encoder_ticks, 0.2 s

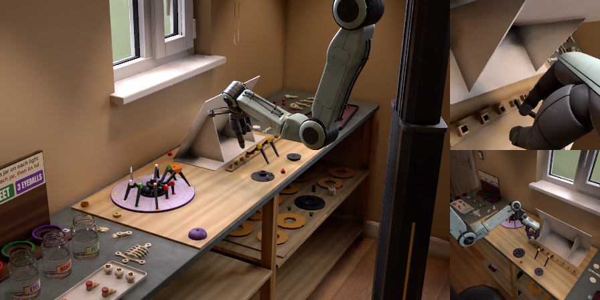R joints 34 9 97 -36 -87 42, 426 -378 115, -21 -5 -98, 10 -99 3, 9, tips 20 36 149, 21 76 150, 8 52 90, -13 48 80. Torso joints 723. Base. Camera 281 1857 979, 9 -92 -37, -100 -10 1
2435,2149,3153,1635,1055,2523,9,20,36,149,21,76,150,8,52,90,-13,48,80,723,0,0,2048

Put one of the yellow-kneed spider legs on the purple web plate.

2501,2176,3131,1623,995,2617,9,20,36,149,21,75,150,8,52,89,-13,48,80,723,0,0,2048
